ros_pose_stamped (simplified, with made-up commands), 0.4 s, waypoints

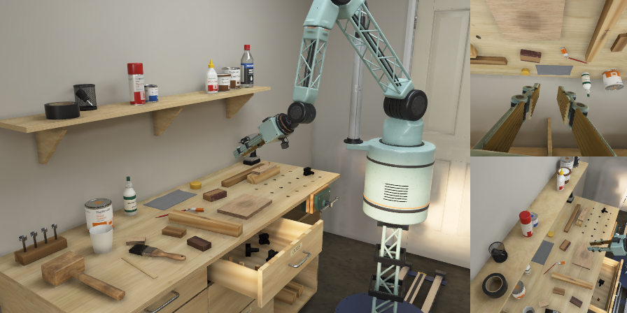R -377 634 1194, 16 80 -58, -96 25 9, 42. Base. Camera -1982 -16 1646, 89 38 -26, 39 -92 -1
pose: {position: {x: -0.3773, y: 0.6336, z: 1.1943}, orientation: {x: -0.526, y: 0.716, z: 0.311, w: 0.339}}
gripper: {position: 0.0419}
base: {forward: 0.0000, left: 0.0000, turn_left: 0.000}

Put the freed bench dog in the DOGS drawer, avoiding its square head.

pose: {position: {x: -0.2962, y: 0.5458, z: 1.0760}, orientation: {x: -0.517, y: 0.768, z: 0.223, w: 0.305}}
base: {forward: 0.0000, left: 0.0001, turn_left: 0.000}
